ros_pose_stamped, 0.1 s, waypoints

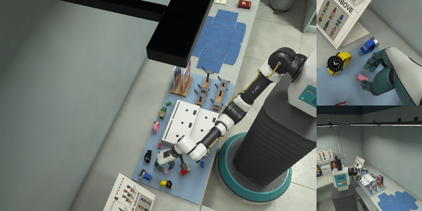R 608 -375 67, 15 14 -98, 67 -74 0, 27, tips 15 26 124, 24 68 125, 6 68 125, -10 40 66, -21 39 59. Base. Camera 870 -93 1397, -34 -36 -87, -63 77 -7
pose: {position: {x: 0.6078, y: -0.3749, z: 0.0671}, orientation: {x: -0.929, y: -0.357, z: -0.095, w: 0.037}}
gripper: {position: 0.0269}
thumb: {thumb_x: 0.0149, thumb_y: 0.0259, thumb_z: 0.1243}
index: {index_x: 0.0237, index_y: 0.0678, index_z: 0.1254}
middle: {middle_x: 0.0061, middle_y: 0.0679, middle_z: 0.1249}
ring: {ring_x: -0.0095, ring_y: 0.0398, ring_z: 0.0663}
little: {little_x: -0.0209, little_y: 0.0387, little_z: 0.0594}
base: {forward: 0.0000, left: 0.0000, turn_left: 0.000}

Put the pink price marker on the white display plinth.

pose: {position: {x: 0.6072, y: -0.3748, z: 0.0561}, orientation: {x: -0.927, y: -0.361, z: -0.095, w: 0.037}}
gripper: {position: 0.0281}
thumb: {thumb_x: 0.0150, thumb_y: 0.0253, thumb_z: 0.1244}
index: {index_x: 0.0238, index_y: 0.0686, index_z: 0.1255}
middle: {middle_x: 0.0061, middle_y: 0.0683, middle_z: 0.1250}
ring: {ring_x: -0.0096, ring_y: 0.0399, ring_z: 0.0650}
little: {little_x: -0.0206, little_y: 0.0387, little_z: 0.0594}
base: {forward: -0.0001, left: -0.0003, turn_left: 0.001}
